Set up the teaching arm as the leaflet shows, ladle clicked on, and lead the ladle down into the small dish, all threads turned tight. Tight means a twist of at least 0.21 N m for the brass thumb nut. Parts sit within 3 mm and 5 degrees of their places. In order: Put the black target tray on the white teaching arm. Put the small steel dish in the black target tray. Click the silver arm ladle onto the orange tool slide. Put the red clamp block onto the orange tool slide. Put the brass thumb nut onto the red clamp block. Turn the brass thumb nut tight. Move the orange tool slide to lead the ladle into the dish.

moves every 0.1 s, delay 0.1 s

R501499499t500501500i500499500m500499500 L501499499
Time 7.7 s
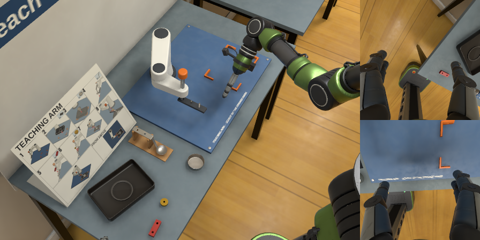C555 R555787496486599508549500587126t500425646i512574647m488574647e613719432 L449786325490599510501490599126t500575645i512426647m488426647e541722303

R497497494500498502500t500509500i500491500m500491500
R490494485499495504500t500512500i500488500m500488500
R480489473499491508500t500511499i500489499m500489499
R471486462500488510500t500510499i500490499m500490499
R465483454501485512500t500511500i500489500m500489500
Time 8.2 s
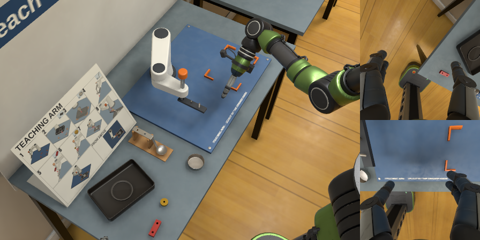C555 R550784491479598506543503590105t500438646i512560647m488560647e613720430 L449786325490599510501490599126t500575645i512426647m488426647e541722303

R463482450501484513500t500512500i500488500m500488500
R462481448501484514500t500512500i500488500m500488500
R462481448501484514500t500512500i500488500m500488500
R460480450501483514500t500512500i500488500m500488500
R459479452501483514500t500512500i500488500m500488500
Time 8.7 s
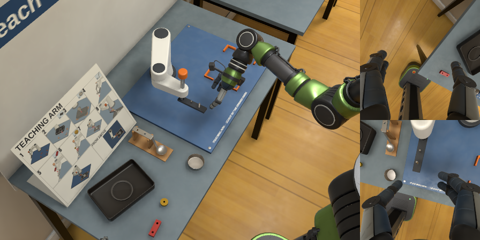C555 R533776469460592501520507598069t500456645i512543647m488543647e614724419 L449786325490599510501490599126t500575645i512426647m488426647e541722303

R457478455500482514500t500512500i500488500m500488500
R454477458500481515500t500512500i500488500m500488500
R451476463499480514500t500512500i500488500m500488500
R448475467499480513500t500502500i500499500m500499500
R445474473499479513500t500511497i500492498m500492498
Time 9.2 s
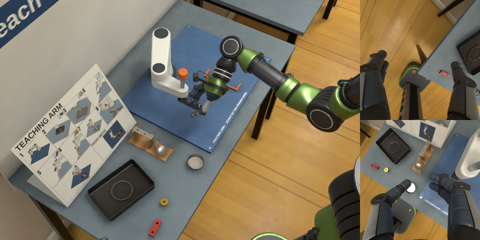C555 R513767450444582488490508599034t500474646i512525647m488525647e609723417 L449786325490599510501490599126t500575645i512426647m488426647e541722303

R443473478499479512500t500504500i500496500m500496500
R444473482500480511500t500504500
R447473486501481510500t500501500i500499500m500499500
R456477489502484508500t500515495i500489497m500489497
R467482492503488506500t500499500i500499500m500499500
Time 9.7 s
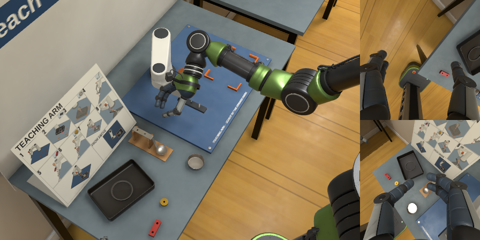C555 R488755440437572469460504592023t500480645i512521646m488521646e590714425 L449786325490599510501490599126t500575645i512426647m488426647e541722303

R480488495502493504500t500506499i500494499m500494499
Rt500493503i500504502m500504502
Ri500503501m500503501
hold
hold
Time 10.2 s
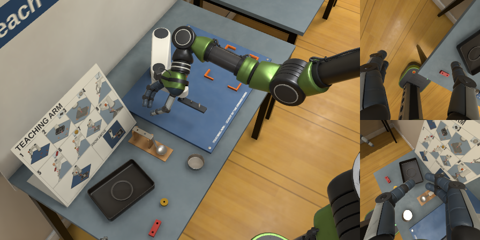C555 R481752438437570466452500588021t500481645i512519646m488519646e581708428 L449786325490599510501490599126t500575645i512426647m488426647e541722303

hold
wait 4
B501500502
R502499500 B508499512
B520498529
L499501501 B532498545
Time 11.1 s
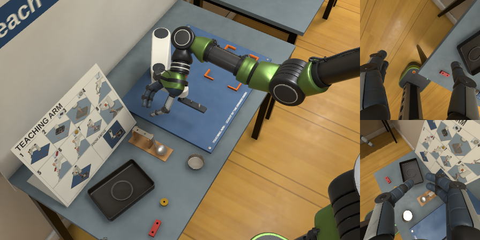C555 R479751437437570465451500587023t500480646i512520646m488520646e579708428 L449786323489599510500490599126t500575645i512426647m488426647e541722302

B538498553
R496502501 B537498553
B531499545
B520499529
hold
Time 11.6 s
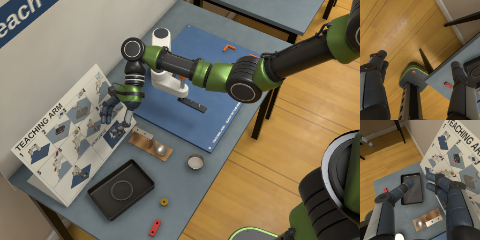C555 R447753421445570454437501577023t500480646i512520646m488520646e549707429 L438787304489599508482490598126t500575645i512426647m488426647e533722298

hold
hold
hold
hold
hold
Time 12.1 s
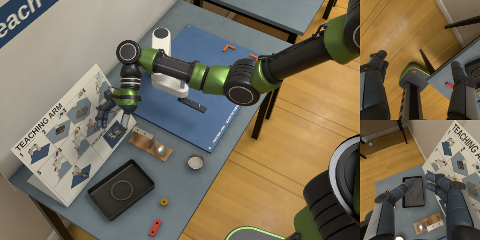C555 R448751418445569453435500576023t500480646i512520646m488520646e547708429 L440786301487599508480489598126t500575645i512426647m488426647e533722298

hold
hold
hold
hold
hold
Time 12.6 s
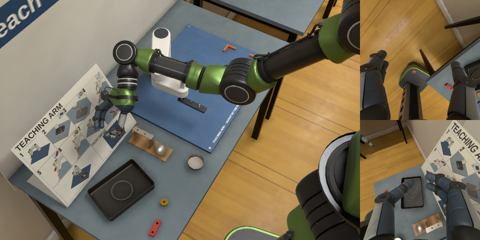C555 R446752418446570453435500576023t500480646i512520646m488520646e547708429 L438787301488599508481490598126t500575645i512426647m488426647e533722298

hold
hold
R501502500 L501502500
R502505500e499505500 L502505500e499506500
R503511500e499512500 L503511500e499512500
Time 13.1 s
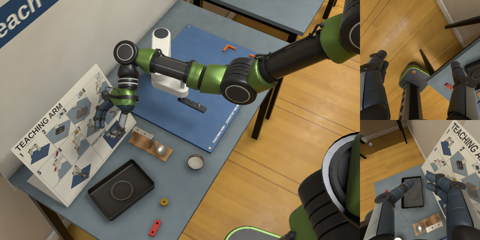C555 R446752418446570453435500576023t500480646i512520646m488520646e547708429 L438787301488599508481490598126t500575645i512426647m488426647e533722298

R502517500e498519501 L502517500e498520500
R501523500e498522501 L501523500e498523500
R501529500e497524501 L500529500e497525500
R501531500e498524501 L500531500e497525500
R501529500e498524501 L501528500e498525500
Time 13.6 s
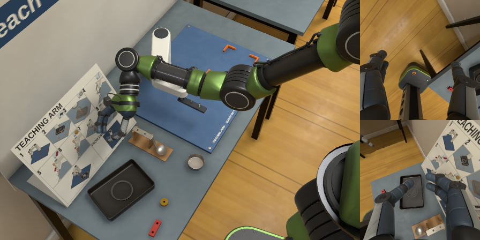C555 R446760418445570453435500576023t500480646i512520646m488520646e547716429 L439795301488599508481490598126t500575645i512426647m488426647e533730298

R502526500e498524501 L501525500e498525500
R502525500e498524501 L502524500e499525500
R502525500e498524501 L502525500e498525500
R501524500e498524501 L501525501e498525500
R501524500e498524501 L501525501e498525500
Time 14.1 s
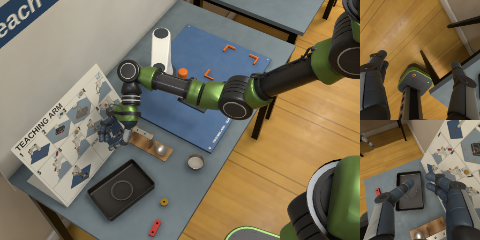C555 R446773418445570453435500576023t500480646i512520646m488520646e547727429 L439807301488599508481490598126t500575645i512426647m488426647e533741298

R501524500e498524501 L501524501e498525500
R502525500e498524501 L501524500e498525500
R502525501e498524501 L501525500e498525500
R502525501e498524501 L501525500e498525500
R501524500e498524501 L501524500e498525500
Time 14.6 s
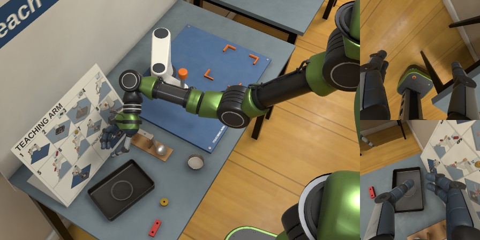C555 R446784418446570453435500576023t500480646i512520646m488520646e547738429 L439819301488599508481490598126t500575645i512426647m488426647e533752298

R501525500e498524501 L501524500e498525500
R501524500e498524501 L501524500e499525500
R501524500e498524501 L501524500e499525500
R501524500e498524501 L501524500e499525500
R501524500e498524501 L501524500e498525500
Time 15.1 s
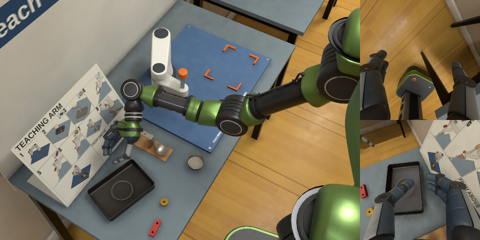C555 R446795418445570453435500576023t500480646i512520646m488520646e547749429 L439830301488599508481490598126t500575645i512426647m488426647e533764298

R502523500e498524501 L501523500e499525500
R502520500e499524501 L501520500e499525500
R502515500e499521500 L501515500e499522500
R501509500e498513501 L501509500e499514500
hold
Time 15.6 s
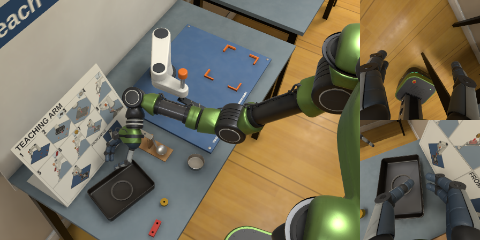C555 R446805418446570453435500576023t500480646i512520646m488520646e547760429 L439840301488599508480490598126t500575645i512426647m488426647e533775298

R501500500
hold
hold
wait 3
R499510498500499500500
R497521495
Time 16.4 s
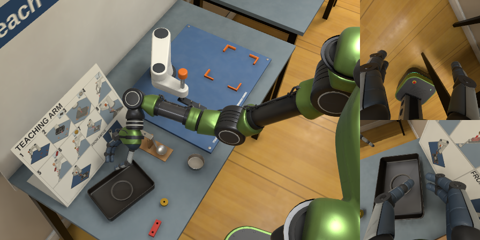C555 R446806418445570453435500576023t500480646i512520646m488520646e547762429 L439841301488599508481490598126t500575645i512426647m488426647e533776298

R495531493
R494534493500499501500
R495531494
R497526496
R499515498
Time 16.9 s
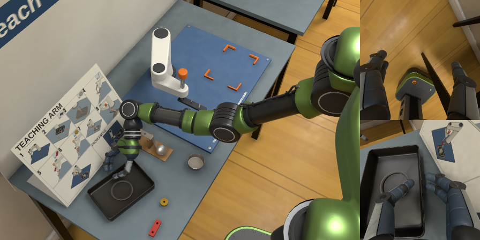C555 R443819415446569452434500575023t500480646i512520646m488520646e542758429 L438841301488599508481490598126t500575645i512426647m488426647e533776298

hold
hold
hold
Rt500505500i500496500m500496500
Ri500495500m500495500
Rt500505500
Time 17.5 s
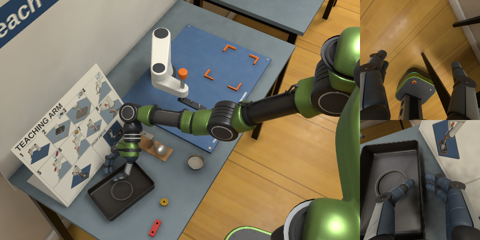C555 R443821415446569452434500575019t500482646i512518646m488518646e540756429 L439841301488599508481490598126t500575645i512426647m488426647e533776298

Rt500505500i500495500m500495500
Rt500505500i500495500m500495500
Rt500505500i500495500m500495500
Rt500505500i500495500m500495500
Rt500505500i500495500m500495500
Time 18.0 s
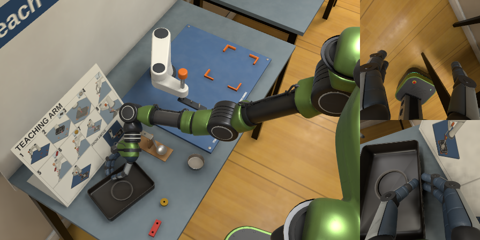C555 R443821415446569452434500575004t500490646i512511647m488511647e540756429 L439841301488599508481490598126t500575645i512426647m488426647e533776298

Rt500505500i500495500m500495500
Rt500506497i500495498m500495498
Rt500519489i500486493m500486493
Rt500529479i500477486m500477486
Rt500531478i500475485m500475485
Ri500474485m500474485
hold
